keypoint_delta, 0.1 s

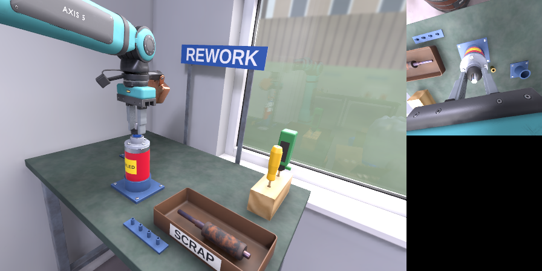R -177 187 569, 0 100 0, -81 0 59, 33. Camera 1168, 3 32 95, 100 -9 0

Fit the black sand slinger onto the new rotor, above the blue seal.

R500512500491501505507500494
